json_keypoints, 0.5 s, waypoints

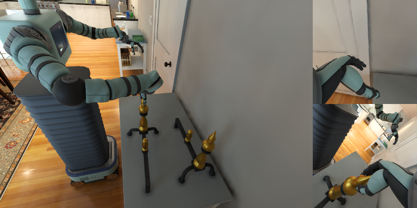R 454 -286 1076, -1 -1 -100, -4 100 -1, 23, tips 12 21 104, 18 57 106, 3 56 105. L 500 201 1158, 32 -56 -76, -87 -50 0, 69, tips 13 1 104, 18 -81 106, 3 -80 106. Base. Camera 350 -865 1552, 22 73 -64, 97 -24 6
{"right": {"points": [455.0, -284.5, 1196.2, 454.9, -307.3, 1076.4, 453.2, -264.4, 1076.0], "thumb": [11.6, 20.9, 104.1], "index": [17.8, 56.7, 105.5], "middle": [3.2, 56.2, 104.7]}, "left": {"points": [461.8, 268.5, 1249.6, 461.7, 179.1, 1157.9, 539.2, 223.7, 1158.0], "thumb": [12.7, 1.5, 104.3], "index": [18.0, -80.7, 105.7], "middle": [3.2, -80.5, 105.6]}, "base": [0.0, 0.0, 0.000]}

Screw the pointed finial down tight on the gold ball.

{"right": {"points": [455.0, -285.0, 1196.0, 442.6, -294.0, 1076.1, 465.2, -277.5, 1075.8], "thumb": [14.3, 36.9, 99.5], "index": [16.9, 44.3, 101.6], "middle": [3.5, 51.4, 103.3]}, "left": {"points": [461.5, 268.8, 1249.6, 461.4, 179.4, 1157.9, 539.0, 224.1, 1157.9], "thumb": [12.6, 1.9, 104.3], "index": [17.9, -81.4, 105.6], "middle": [3.3, -80.7, 105.6]}}
